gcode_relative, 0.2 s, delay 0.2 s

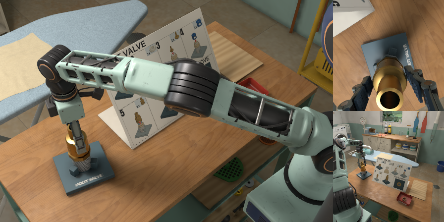R 534 389 155, 0 -1 -100, -98 21 -1, 66. Base. Camera -191 638 1097, 52 -41 -75, -61 -79 1

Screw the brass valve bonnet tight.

G91 G1 X-0.4 Y0.3 Z-0.2 A0.0 B0.1 C6.8 S76.0
